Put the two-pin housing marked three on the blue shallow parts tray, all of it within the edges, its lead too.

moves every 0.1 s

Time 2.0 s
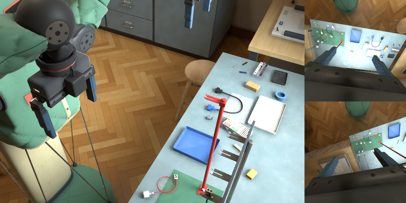C545 R460614359500600500555500584110e356583291 L537615460500600500555500584110e495568579

R498499500500500500488 L498499500
R500500500499500499500 L498498502
R502501499499500498481 L499497506
R506502498498499495500 L501495513
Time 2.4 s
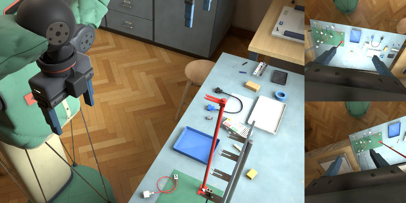C545 R461615358502600499555500584085e356583291 L537614461500600500555500584110e495568580

R511504496496499492488 L503494519
R517507494493499489500 L504493524
R522510492492499486488e504503498 L505492529
R524511492491499484500e503503498 L505491532
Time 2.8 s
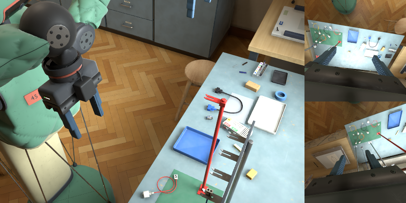C545 R469619356518598490553499585061e357584291 L539612472500600500555500584110e494574588

R525511491491499483487e503504498 L505491533
R526511490491499483500 L504491532
R526511489490499483488 L505491530
R525510490490499483500 L504491525
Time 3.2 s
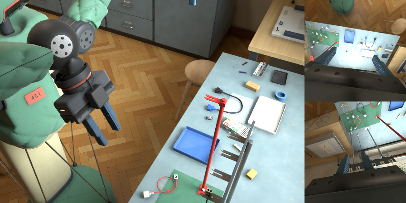C545 R481624352540589477552498586036e357586290 L542609485500600499555501584110e492582597

R525510490490499483500e506506496 L503493521
R525510490490499482500e507506497 L501494515
R525509490490499482500e509507496 L500496509
R524508491490499483500e512507496 L498497503
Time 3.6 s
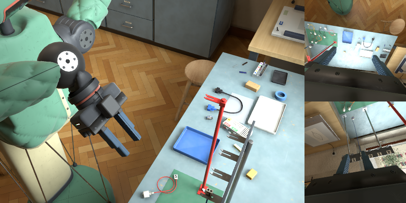C545 R492628348561572467550498587036e359588288 L543607490500600500555500584110e491586601

R525509490490499483500e514508496 L498498501
R524509491490499483500
R523508491490499483500
R525508490490499484500
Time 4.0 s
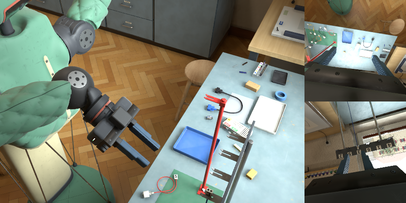C545 R503632344575551459548499587036e364592287 L543607491500600500555500584110e491587601

R530510487491499486500
R531511485493499489500e526514495
R529510484496500492500e523512496
R521507487497500495500e517509497
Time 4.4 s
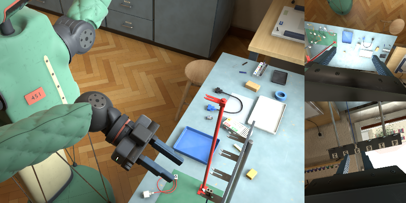C545 R516637338582537456548500588036e373597285 L543607490500600500555500584110e491586601

R513504491498500497500
R505500495
hold
hold
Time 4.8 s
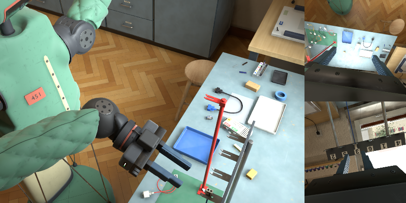C545 R518638337582534455548500588036e375598284 L543607491500600500555500584110e491587601

hold
hold
hold
hold
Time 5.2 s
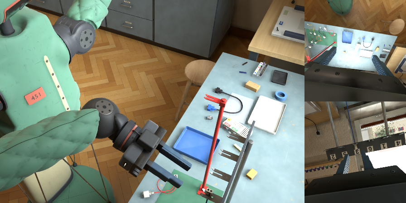C545 R519638337582535455548500588036e375598284 L543607491500600500555500584110e491587601

R497498499 L496497499
R496498499
hold
hold
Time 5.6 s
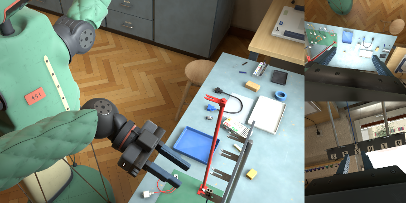C545 R518638336582534455548500588036e375599284 L543607490500600500555500584110e491586601

hold
R502500499
R505501497
R511504494
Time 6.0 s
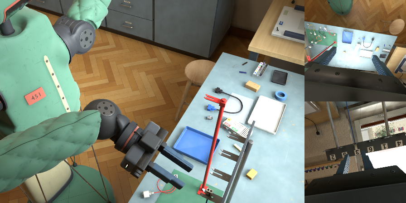C545 R520638336582535455548500588036e376599284 L543607490500600500555500584110e491586601

R516506491
R518507490
R516507491
R513505493e514503501
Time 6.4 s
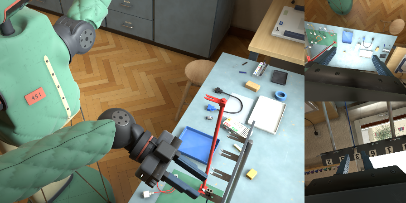C545 R528642332582535455548500588036e381601284 L543607490500600500555500584110e491586601

R511503493e512503501
R508502494e510504500
R505502496e509504500
R503500497
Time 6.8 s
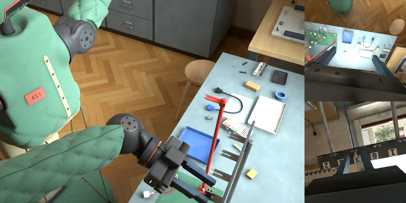C545 R532643330582535455548500588036e383602284 L543607490500600500555500584110e491586601

R500499499
hold
R498498500500500499464
R498498500
hold
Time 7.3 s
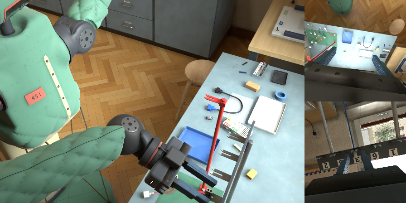C545 R532643330583534455548500588034e384602284 L543607490500600500555500584110e491586601

hold
hold
hold
hold
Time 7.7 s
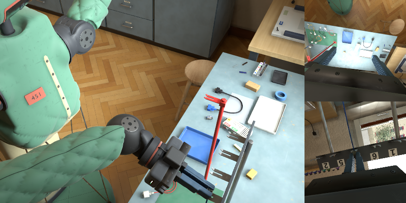C545 R532643330583534455548500588006e384602284 L543607490500600500555500584110e491586601

hold
R498494499
R498489500
R495481502502499502500
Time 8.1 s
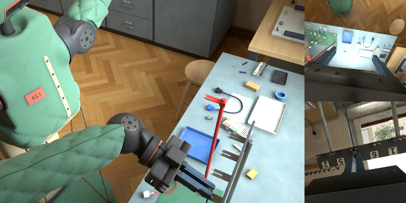C545 R532641330583534455548500588006e383601284 L543607490500600500555500584110e491586601

R492476506505498505500
R492474510511497510500
R493477515517496514500e496481509
R495482522519496514500e503484509
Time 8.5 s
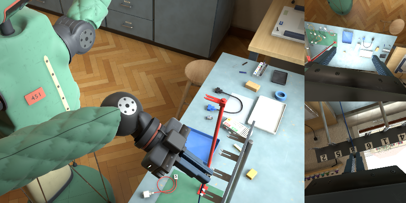C545 R530632334579550464545493589006e379595287 L542607490500600500555500584110e491586601

R496488528519497513500e510489508
R495494535519498512500e517492508
R494497542519499512500
R494497551519500512500
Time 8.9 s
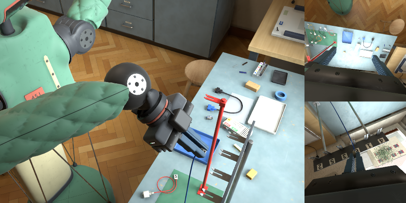C545 R528629348569571483545477586006e383590290 L543607490500600500555500584110e491586601

R495498561519499512500e534493513
R499497567519499512500e540492517
R503496571518500512500e546495519
R508498574519500512500e552499521
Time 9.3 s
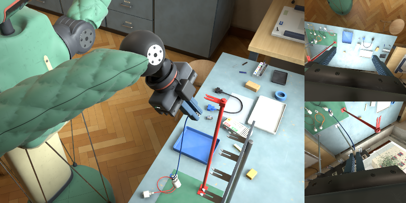C545 R528628375555583504550463578006e397586297 L543607490500600500555500584110e491586601

R512499575519499512500e556503523
R514502574518500511500e556506524
R514505573517501510500e556507527
R514508570512502507500e552503531
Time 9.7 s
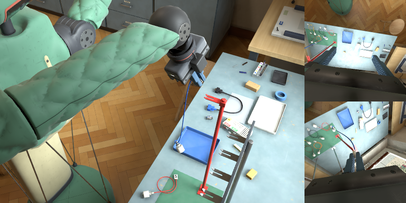C545 R534630406541588525558454567006e418586307 L543607490500600500555500584110e491586601

R514511566508503505500e549500534
R514515561506504504500e546500535
R514517555506505503500e542503533
R513517545506505503500e537507529
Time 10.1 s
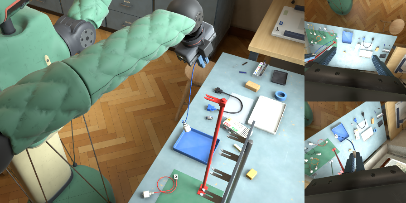C545 R541636432536588532565452559006e435584321 L543607491500600500555500584110e491586601

R511519539506504503500e534510526
R509522531505504503500
R507527526504504503500
R504531521503504502500
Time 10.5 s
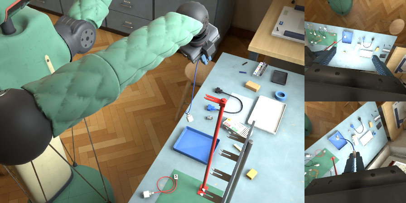C545 R546646446533587536571452552006e446587330 L543607490500600500555500584110e491585600

R502534517502504501500
R500537513501503501500e518512512
R499539510501503502500e517513511
R499535506501503501500
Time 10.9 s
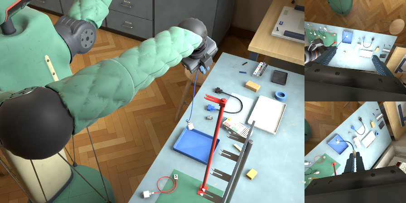C545 R547662452533587536574452547006e452590334 L543607491500600500555500584110e491586600

R498531505502503501500
R498522502
R498514501501502500500
R498506500500501500500
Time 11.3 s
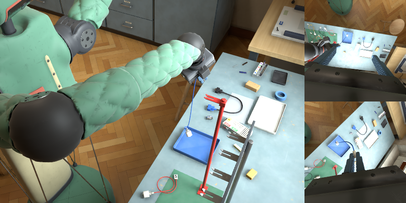C545 R547672454533587537576452544006e454593335 L543607490500600500555500584110e491585600

hold
hold
hold
hold
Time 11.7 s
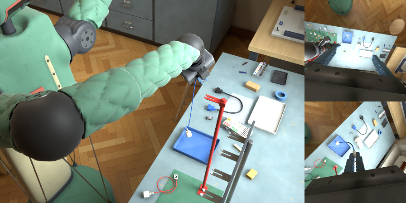C545 R547673454533587536576453544006e455593335 L543607491500600500555500584110e491586600

hold
hold
hold
hold
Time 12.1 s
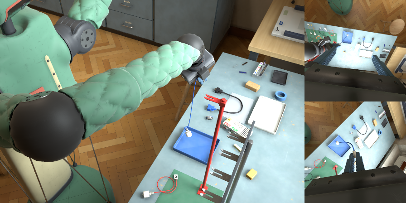C545 R547673454533587536576453544006e455594335 L543607490500600500555500584110e491586600

hold
hold
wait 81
R498502500
R498505500500501500500
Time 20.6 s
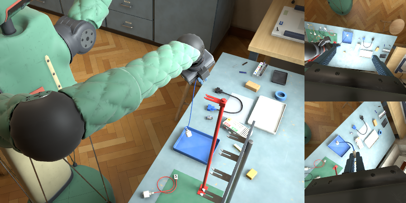C545 R547673454533587536576453544006e455594335 L543607490500600500555500584110e491586600

R498509501501502500500
R498512501501502501500
R499515501501503501500e509508506
R500516501502505502500e509506507
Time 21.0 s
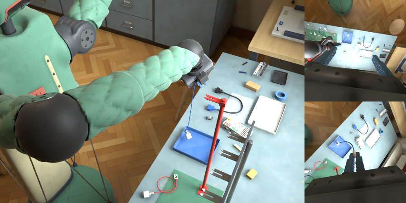C545 R547679454533587536578453541006e456595336 L543607490500600500555500584110e491586600

R500519502503509503500e511506510
R501523503504514504500
R504526503506522506500
R506527503509530508500
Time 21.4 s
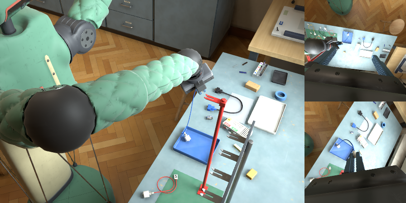C545 R548689456535587535588457521006e459594341 L543607490500600500555500584110e491585600

R506525502510533509500e512492529
R505524500510534508500e511490531
R505524497511534508500e510491531
R504526494512535508500e510494529
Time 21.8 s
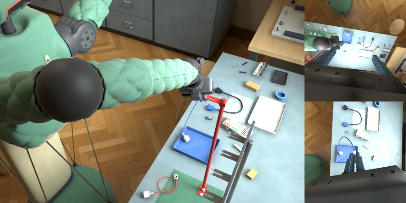C545 R551700456539587530591469471006e462587353 L543607491500600500555500584110e491585600

R504524491512534507500e509495527
R503524489512535507500e510496527
R501524487512534507500e510501522
R499524487512534506500e512517503
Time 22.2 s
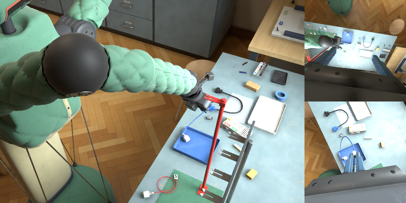C545 R553711452543587525567487427006e464583364 L543607490500600500555500584110e491585600

R499525486513534506500
R498526486514534506500
R497527488514534505500
R496529490513534505500
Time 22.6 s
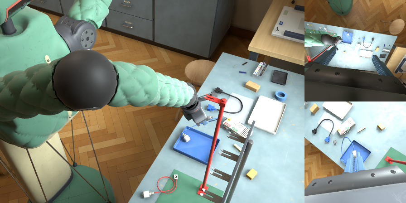C545 R553722446547586519526508404006e467592360 L543607490500600500555500584110e491585600

R494529493513534504500e516540486
R493530494514534504500e515544484
R490534496515534505500e514551481
R488536497516532505500e512556478
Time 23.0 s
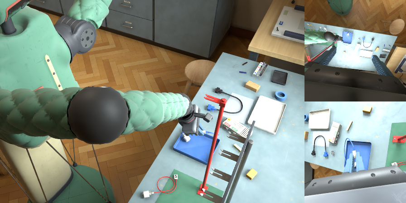C545 R551735444548587513477527406006e472609352 L543607491500600500555500584110e491585600

R485536499515529505500e510557479
R483536501514527505500e508557481
R481535506514527505500e507557486
R479533509514527505500
